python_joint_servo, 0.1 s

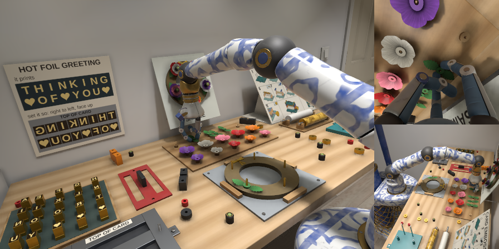R joints -6 52 4 51 -3 77 9, 665 78 25, -1 0 -100, 100 1 -1, 26, tips 0 29 102, 16 8 147, -15 8 147. Torso joints 428. Base. Camera 6 460 344, 83 -45 -32, -50 -86 -9
arm.servo_j([-0.098, 0.913, 0.070, 0.890, -0.059, 1.349, 0.149])
arm.gripper.move(0.026)
arm.move_thumb(0.000, 0.029, 0.102)
arm.move_index(0.016, 0.008, 0.147)
arm.move_middle(-0.015, 0.008, 0.147)
torso.move(0.428)
base.move(0.000, 0.000, 0.000)

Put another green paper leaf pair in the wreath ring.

arm.gripper.move(0.011)
arm.move_index(0.010, 0.007, 0.145)
arm.move_middle(-0.010, 0.008, 0.145)
